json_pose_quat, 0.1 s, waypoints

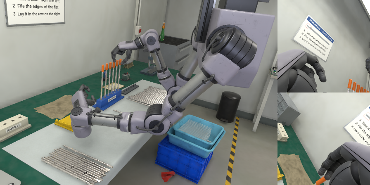R 465 -287 320, 34 -13 -93, 93 19 31, 27, tips 15 26 124, 22 67 125, 5 68 125, -11 40 66, -27 38 59. L 550 -76 199, -20 -98 -9, -74 21 -64, 9, tips 15 -29 108, 22 -63 109, 5 -43 74, -11 -40 66, -27 -38 59. Base. Camera 258 923 646, 6 -93 -38, -99 -11 11
{"right": {"position": [0.465, -0.287, 0.320], "rotation": [0.175, 0.634, 0.751, 0.061], "gripper": 0.027, "thumb": [0.015, 0.026, 0.124], "index": [0.022, 0.067, 0.125], "middle": [0.005, 0.068, 0.125], "ring": [-0.011, 0.040, 0.066], "little": [-0.027, 0.038, 0.059]}, "left": {"position": [0.550, -0.076, 0.199], "rotation": [0.345, 0.242, -0.698, 0.579], "gripper": 0.009, "thumb": [0.015, -0.029, 0.108], "index": [0.022, -0.063, 0.109], "middle": [0.005, -0.043, 0.074], "ring": [-0.011, -0.040, 0.066], "little": [-0.027, -0.038, 0.059]}, "base": [0.000, 0.000, 0.000]}

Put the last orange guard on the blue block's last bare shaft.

{"done": true}
